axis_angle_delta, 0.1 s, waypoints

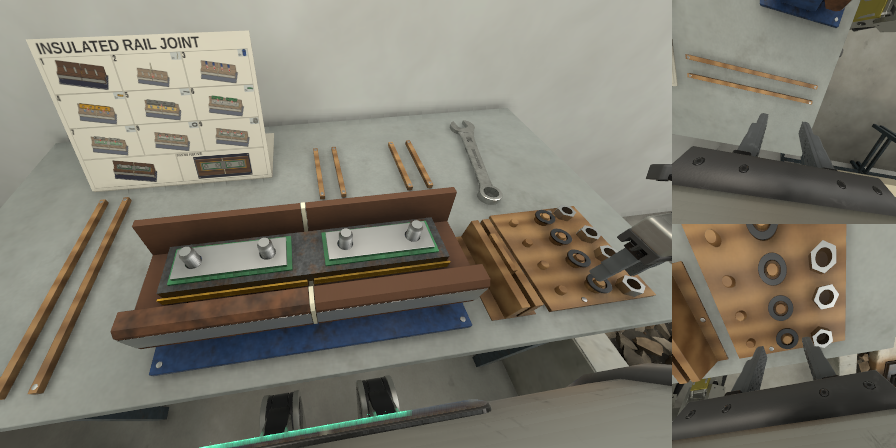R 242 -488 68, 0 1 -100, 3 -100 -1, 51. L 301 440 231, -1 0 -100, -100 0 1, 44. Base. Head -8 53. Camera 114 -11 442, 60 -8 -79, -14 -99 0

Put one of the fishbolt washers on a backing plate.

right position: -0.1 -0.4 -0.2; rotation: -0.13 -0.26 -0.96 1.1
left position: 0.1 0.0 0.0; rotation: -0.88 0.16 0.45 0.7
base: 0.0 0.0 0.0
head: -0.6 0.0
